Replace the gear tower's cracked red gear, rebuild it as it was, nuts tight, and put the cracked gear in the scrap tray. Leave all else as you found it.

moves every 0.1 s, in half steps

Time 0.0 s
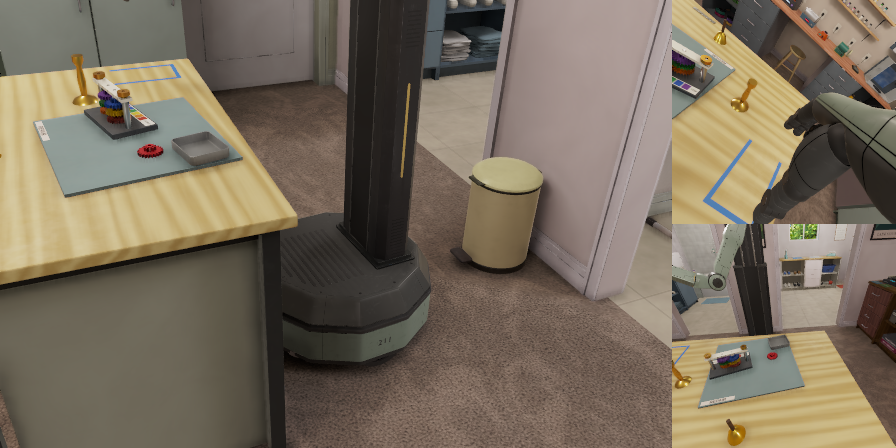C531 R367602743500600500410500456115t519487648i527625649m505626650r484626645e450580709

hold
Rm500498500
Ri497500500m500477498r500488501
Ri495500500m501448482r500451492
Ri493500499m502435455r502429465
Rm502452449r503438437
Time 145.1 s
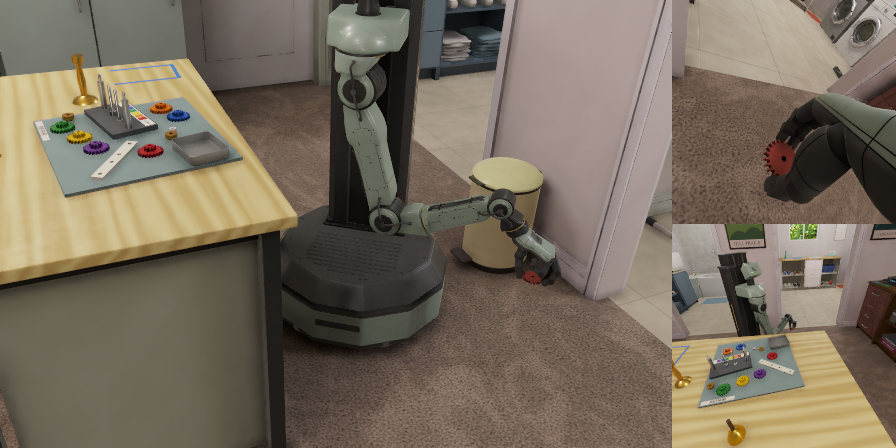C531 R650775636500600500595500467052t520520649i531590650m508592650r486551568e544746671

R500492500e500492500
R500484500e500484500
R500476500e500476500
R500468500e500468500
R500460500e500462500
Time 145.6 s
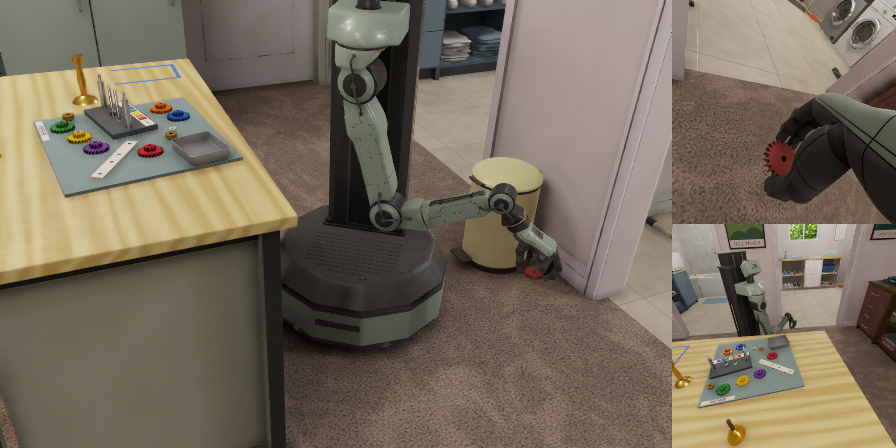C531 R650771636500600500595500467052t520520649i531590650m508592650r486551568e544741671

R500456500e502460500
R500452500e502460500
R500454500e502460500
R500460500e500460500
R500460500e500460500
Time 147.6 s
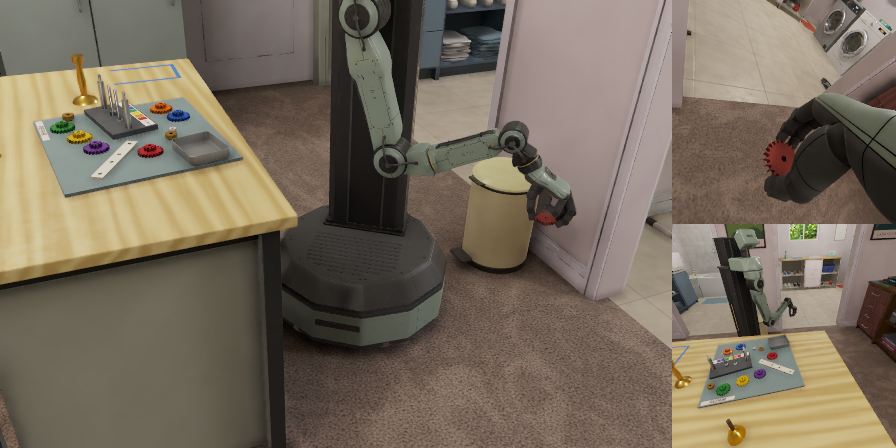C531 R650724636500600500595500467052t520520649i531590650m508592650r486551568e545696670

R500462500e498460500
R500460500e500460500
R500460500e500460500
R500460500e500460500
R500460500e500460500
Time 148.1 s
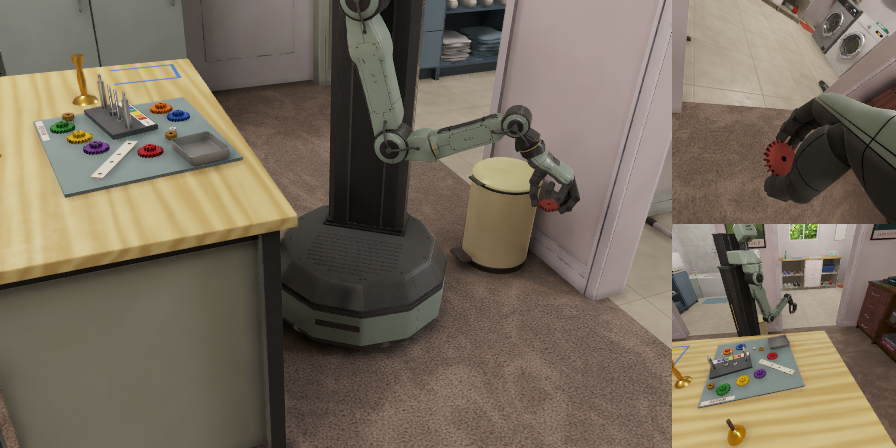C531 R650713636500600500595500467052t520520649i531590650m508592650r486551568e545685670

R500460500e500460500
R500458500e500460500
R500462500e498460500
R500468500e496460501
R500478500e496466501
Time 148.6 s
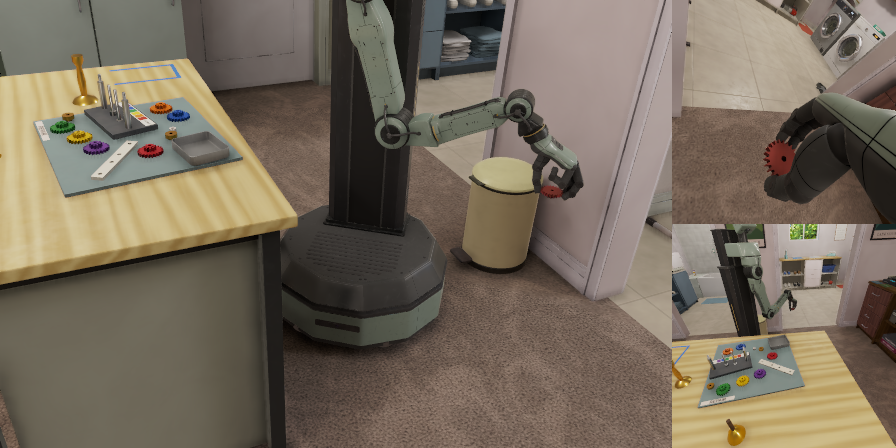C531 R650702636500600500595500467052t520520649i531590650m508592650r486551568e544673671

R500486500e496480501
R498492500
hold
hold
hold
hold
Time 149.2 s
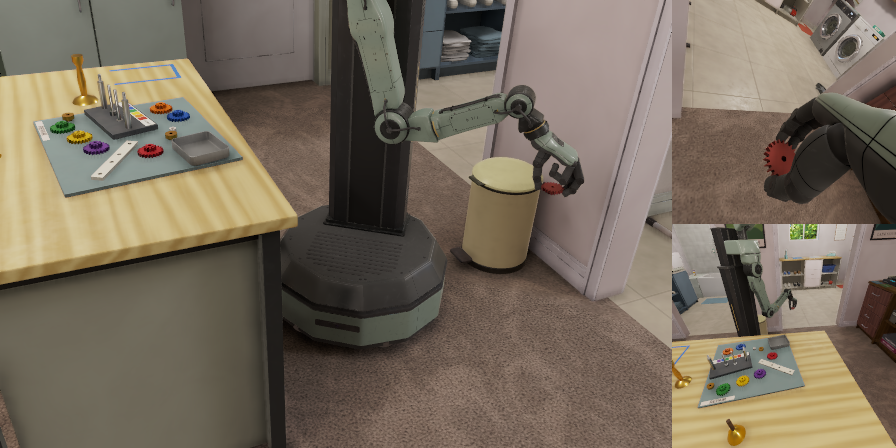C531 R650701636500600500595500467052t520520649i531590650m508592650r486551568e544671671

R500494500e500494500
R500484500e500486500
R500476500e500476500
R500470500e500470500
R500464500e500464500
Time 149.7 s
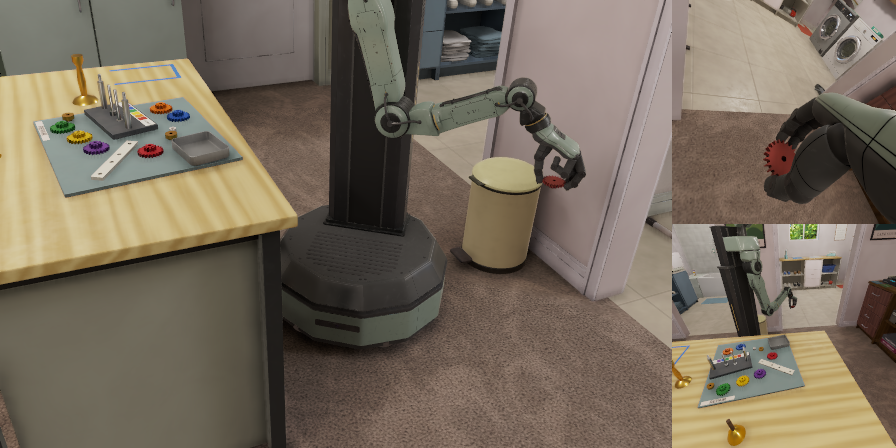C531 R650695636500600500595500467052t520520649i531590650m508592650r486551568e544666671

R500458500e500460500
R500450500e502458500
R500450500e502458500
R500454500e502458500
R500458500e500458500
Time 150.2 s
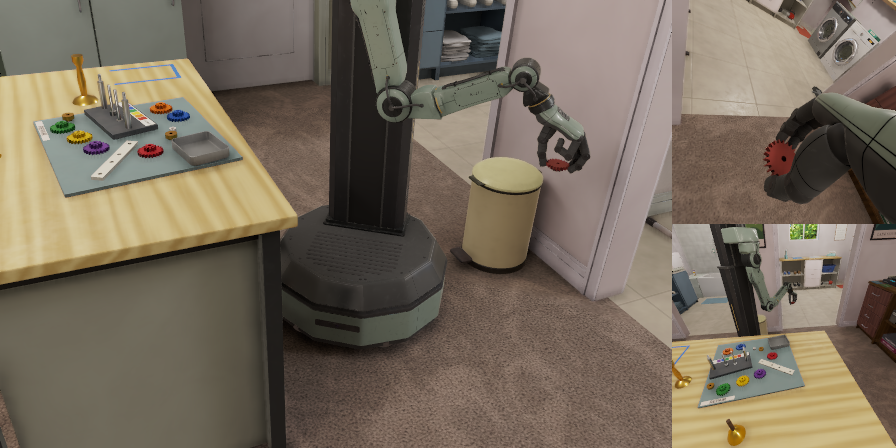C531 R650683636500600500595500467052t520520649i531590650m508592650r486551568e544655670

R500460500e500458500
R500460500e500458500
R500458500e500458500
R500456500e500458500
R500456500e500458500
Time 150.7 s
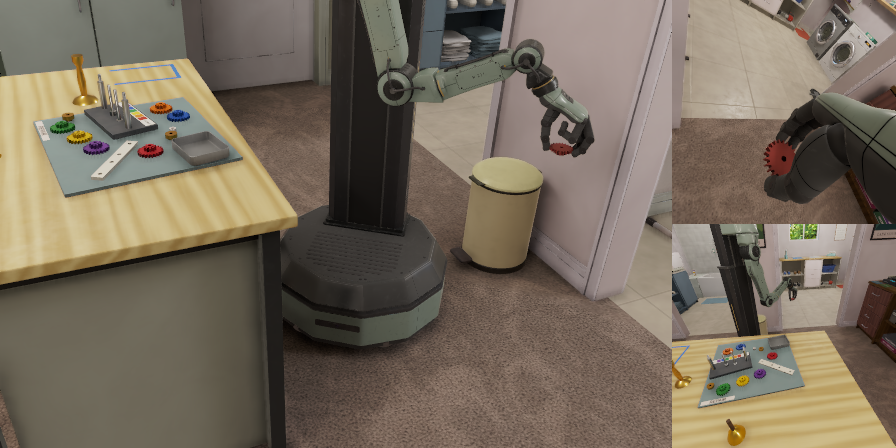C531 R650670636500600500595500467052t520520649i531590650m508592650r486551568e544643670

R500458500e500458500
R500458500e500458500
R500456500e500458500
R500458500e500458500
R500458500e500458500
